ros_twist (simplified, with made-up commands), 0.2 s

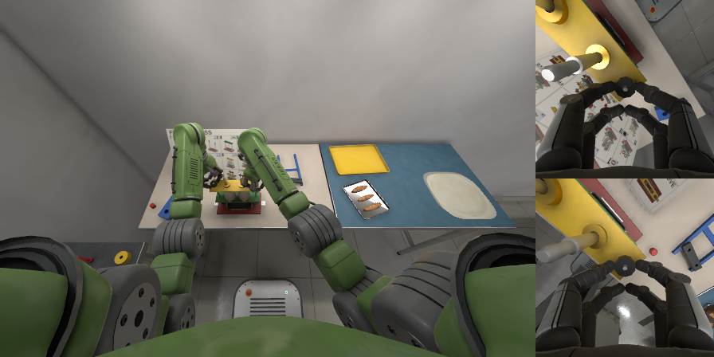R 506 42 1037, 0 -1 -100, 73 -68 0, 27, tips 19 -20 146, 18 22 147, -18 8 143, -18 -8 143. L 530 242 1038, 0 -1 -100, -74 68 0, 27, tips 19 22 146, 18 -21 147, -18 -8 143, -18 7 143. Base. Camera 106 1 1679, 56 0 -83, -1 -100 0

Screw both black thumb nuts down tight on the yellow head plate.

right_twist: {linear: {x: 0.029, y: -0.017, z: 0.003}, angular: {x: -0.01, y: 0.01, z: 2.19}}
right_gripper: {position: 0.030}
right_thumb: {thumb_x: 0.000, thumb_y: -0.011, thumb_z: 0.004}
right_index: {index_x: 0.000, index_y: 0.012, index_z: -0.003}
right_middle: {middle_x: 0.000, middle_y: 0.007, middle_z: 0.001}
right_ring: {ring_x: 0.000, ring_y: -0.006, ring_z: 0.001}
left_twist: {linear: {x: -0.033, y: 0.015, z: -0.001}, angular: {x: 0.04, y: 0.01, z: 2.20}}
left_gripper: {position: 0.030}
left_thumb: {thumb_x: 0.000, thumb_y: 0.011, thumb_z: 0.000}
left_index: {index_x: 0.000, index_y: -0.007, index_z: 0.001}
left_middle: {middle_x: 0.000, middle_y: -0.012, middle_z: -0.002}
left_ring: {ring_x: 0.000, ring_y: 0.011, ring_z: 0.001}
cmd_vel: {linear: {x: 0.000, y: 0.000}, angular: {z: 0.00}}
